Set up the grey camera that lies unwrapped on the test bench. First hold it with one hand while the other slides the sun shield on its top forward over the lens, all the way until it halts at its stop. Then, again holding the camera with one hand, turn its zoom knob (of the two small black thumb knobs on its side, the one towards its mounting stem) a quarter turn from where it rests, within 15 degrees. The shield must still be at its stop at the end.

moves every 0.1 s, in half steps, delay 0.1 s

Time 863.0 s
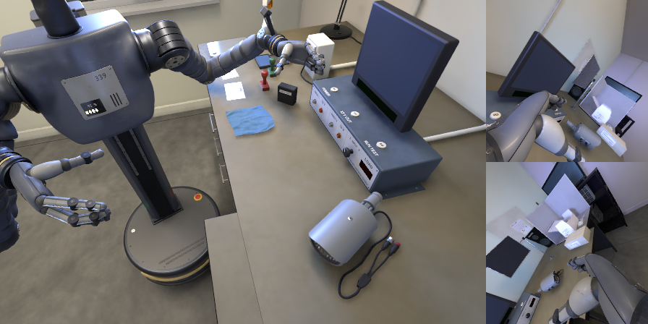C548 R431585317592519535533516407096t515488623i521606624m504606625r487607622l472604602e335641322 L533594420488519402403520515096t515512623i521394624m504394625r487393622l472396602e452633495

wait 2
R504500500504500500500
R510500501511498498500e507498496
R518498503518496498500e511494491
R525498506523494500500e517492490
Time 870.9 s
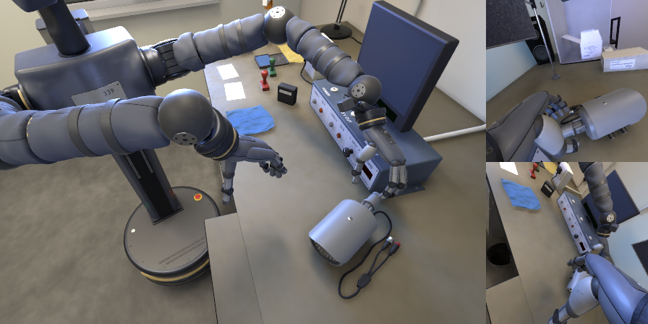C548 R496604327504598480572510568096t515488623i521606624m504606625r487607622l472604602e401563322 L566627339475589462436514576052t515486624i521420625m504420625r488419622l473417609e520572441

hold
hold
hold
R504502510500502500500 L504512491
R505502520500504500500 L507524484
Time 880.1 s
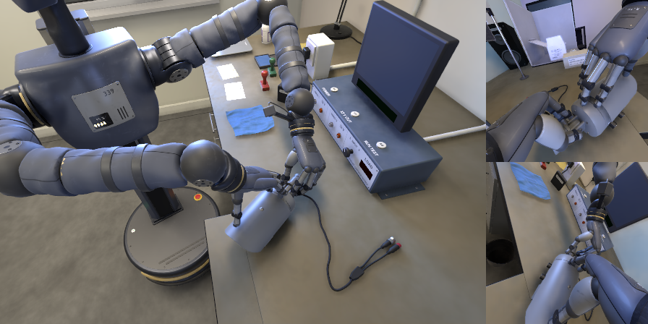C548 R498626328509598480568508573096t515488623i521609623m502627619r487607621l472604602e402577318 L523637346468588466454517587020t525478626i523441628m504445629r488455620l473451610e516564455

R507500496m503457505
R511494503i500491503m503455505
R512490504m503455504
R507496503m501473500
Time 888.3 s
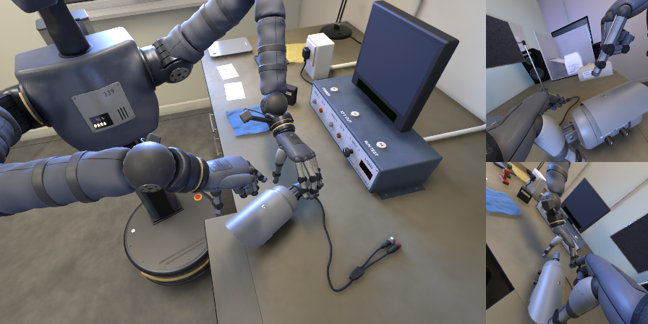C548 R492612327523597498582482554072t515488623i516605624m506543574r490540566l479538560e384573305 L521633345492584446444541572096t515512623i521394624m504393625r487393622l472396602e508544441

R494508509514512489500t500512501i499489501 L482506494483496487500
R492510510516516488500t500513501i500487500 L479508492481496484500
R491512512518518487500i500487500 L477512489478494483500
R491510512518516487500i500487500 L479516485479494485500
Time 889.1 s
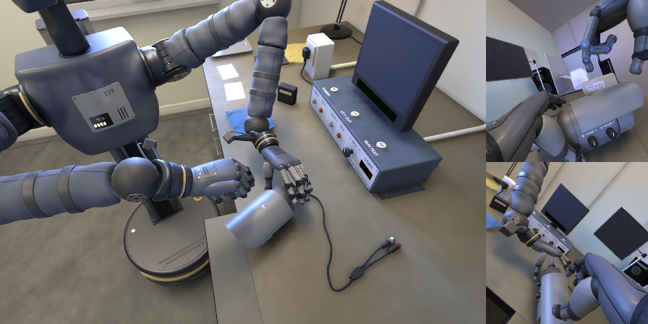C548 R490616331538592511585460534037t515507624i515575625m506543574r490540566l479538560e374575300 L515638339508570429450564558096t515512623i521394624m504393625r487393622l472396602e515556430

Rt500511500i500495500
Rt500510500i500496500
Rt500511500i500498500
Rt500503499i500494499l500501499
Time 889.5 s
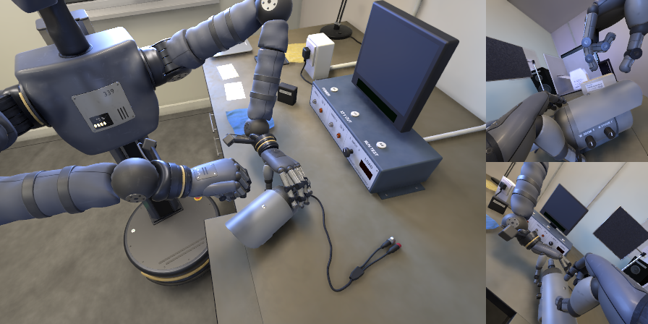C548 R490616331538592512586460533019t515521624i515566625m506543574r490540566l479538560e374575300 L515638339508570429450564558096t515512623i521394624m504393625r487393622l472396602e515557429

Rt501512497i502485496m500500497r500501498l500501498
R502500499t500501500i500499500m500501500r500501500l500501500
Rt501508499i501496499m500500499r500500499l500500499
Rt499498501i499509502m500500502r500500501l500500501
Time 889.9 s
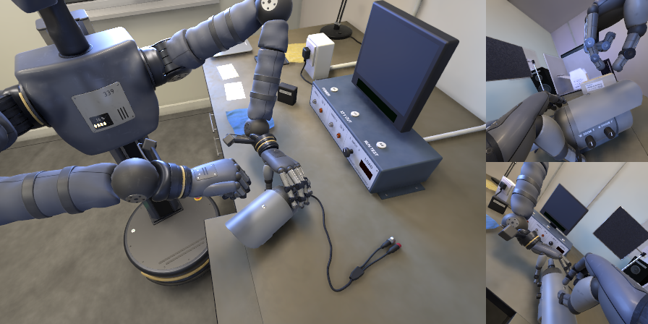C548 R490616331538592511586460533004t516531623i516556623m506544573r490541565l478539559e374575300 L515638339508570429450564558096t515512623i521394624m504393625r487393622l472396602e515557430

hold
Rt499497501r500500501
hold
hold
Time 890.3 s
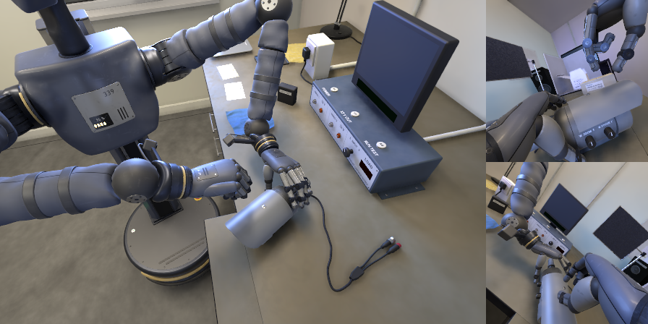C548 R490616331538592512586460533010t515529624i515565625m506544575r490540566l478539560e374575300 L515638339508570429450564558096t515512623i521394624m504393625r487393622l472396602e515557430

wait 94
L498502501t500494501i500505501m500503500r500502500l500502501
L498502504500498500500t500489502i500509502m500506501r500505500l500503502
L498502504t500490501i500508501m500506500
L498504504t500492501i500505500m500505500r500505500
R500502500 L497504502t500497500i500504500m500505500r500505500l500503502
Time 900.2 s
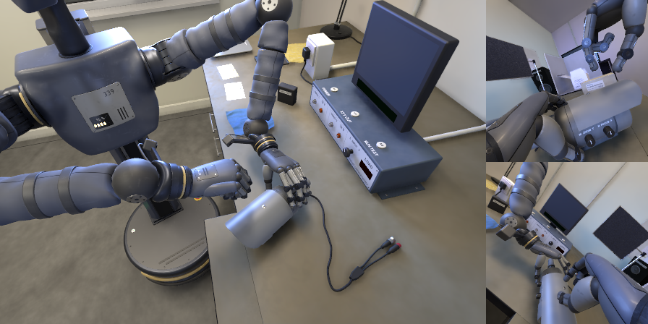C548 R490616331538592512586460533010t515529624i515565625m506544575r490540566l478539560e374575300 L515639339509570429449564557087t515503624i521402626m504399625r487398622l472398604e515557429

R501502502 L497502502t499500500i500505500m500505500r500505500l500504502
R501502502500502500500 Li501500500m500505500r500505500
R501502502 L498500501501500502500t500501500m500505500r500505500l500502501
R500502504 L500498500506500506500t501485501i500507501m500503500r500505500l501506503
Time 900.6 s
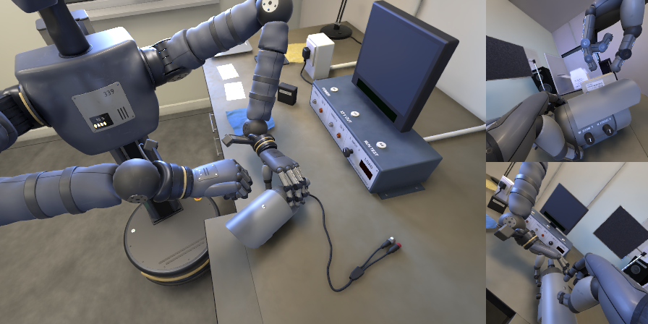C548 R491616331538592511586460533010t515529624i515565625m506544575r490540566l478539560e375575300 L515639340509570429449564557082t515501624i521404625m504404625r487404622l472402606e515557429

R502502503 L502496499511500510500t501471499i500515501m500506500r500504500
R503504505 L501494497519500516500t502460496i499521501m500510500
R505504504 L502492496525498522500t502462496m500511500
R503504505499502498500 L502492496527498525500t503463495i500523500m500513499r500501500
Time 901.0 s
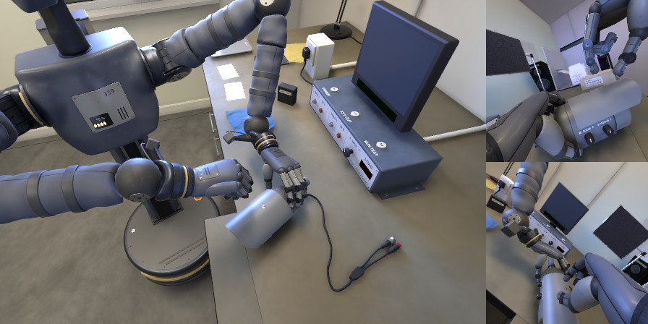C548 R491617332538592511586460532010t515529624i515565625m506544575r490540566l478539560e375574301 L515639340503576435445556562077t514497625i521405625m504404625r487409622l473408608e513553430

R503504505 L501492497527498525500t503465495m500514499
R505506509500502500500 L499494498527500525500
R508510509500502500500 L501494497527500525500
R509510511500502500500 L502496499527500525500
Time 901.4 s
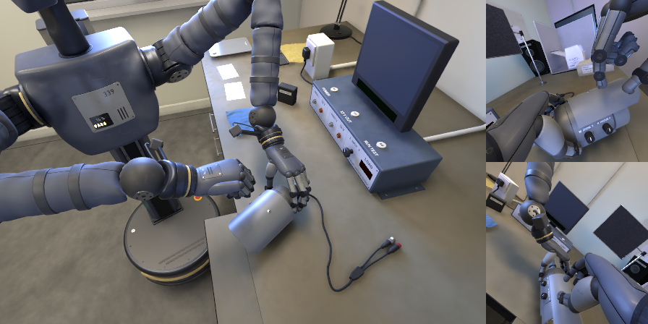C548 R492618333539592511586460531010t515529624i515565625m506544575r490540566l478539560e377573302 L515638339489586451436532570077t515496625i521404625m504403625r487410622l473408608e507543429

R509512511500504500500 L503498498527500525500
R511514514e519466519 L504500495527500525500
R512514516500504500500e526456526 L504502495526498524500
R514516515500504500500e527460528 L502504496526498524500
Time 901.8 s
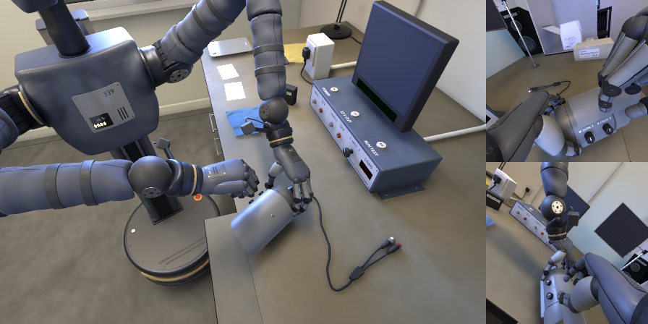C548 R494621336539592510587460530010t515529624i515565625m506544575r490540566l478539560e380569304 L515638339473591469432505573077t515496625i521404625m504404625r487410622l473408608e503537425

R514516515499504498500e527466528 L501504497527500525500e502506480
R514514515499504498500e527470528 L501504497527500525500e514520489
R514514515500504500500e527474528 L503504498526498524500
R511514514500504500500 L502502499519500519500e516524492
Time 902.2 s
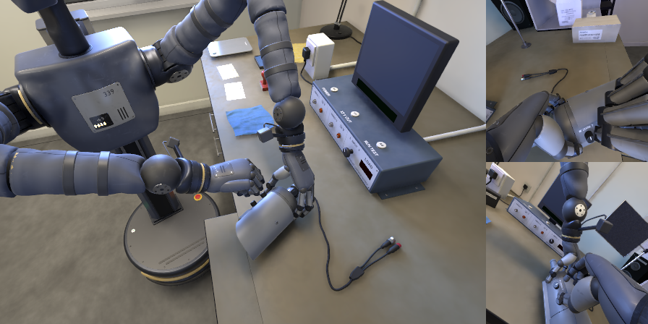C548 R498624339540591509587460527010t515529624i515565625m506544575r490540566l478539560e386562310 L515639339456589487433478571077t516496625i521404625m504404625r487410622l473408608e503538420

R507512512 L500500500514500515500t500465496
R506508510500502500500
R504504507 Le506506501
R500502504
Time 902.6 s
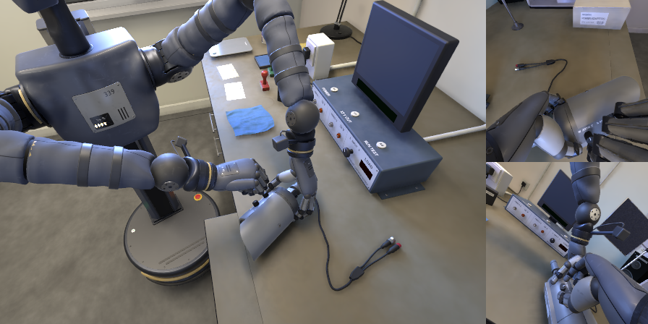C548 R500627341540591508588460525010t515529624i515565625m506544575r490540566l478539560e390559314 L515640339447585496435463567077t515496625i521404625m504404625r487410622l473408608e505542418

L500496500
R500500500
hold
R500500500499500498500
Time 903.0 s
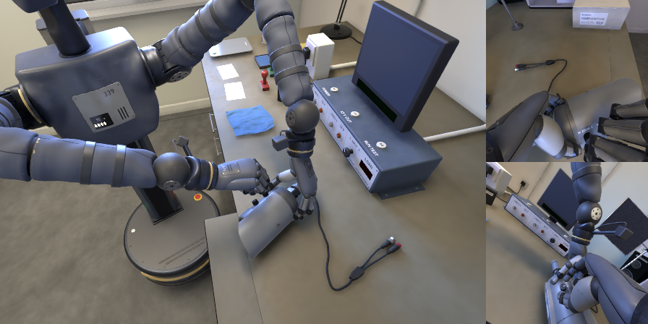C548 R501627341540591508588460525010t515529624i515565625m506544575r490540566l478539560e391559315 L515640339447585496436463567077t513496625i521404625m504404625r487410622l473408608e505543419

R504504502493500497500 Lt504464495
R509506504490500495500
R513510502492500495500
R513512494496502498500
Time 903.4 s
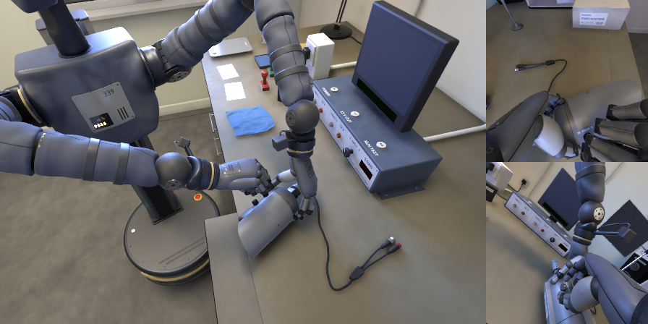C548 R502628342542591504587459527010t515529624i515565625m506544575r490540566l478539560e393556318 L515640339447585496436463567077t513496625i521404625m504404625r487410622l473408608e505543419

R506510491e505514497
R503506493499500498500 Lt505464496
R501502497
hold
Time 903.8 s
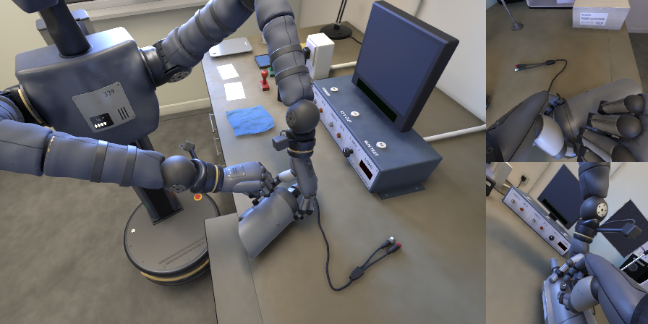C548 R504630340543590502587458527010t515529624i515565625m506544575r490540566l478539560e394559318 L515640339447585496436463567077t514496625i521404625m504404625r487410622l473408608e505543419

hold
hold
R497500499
hold
R496498500
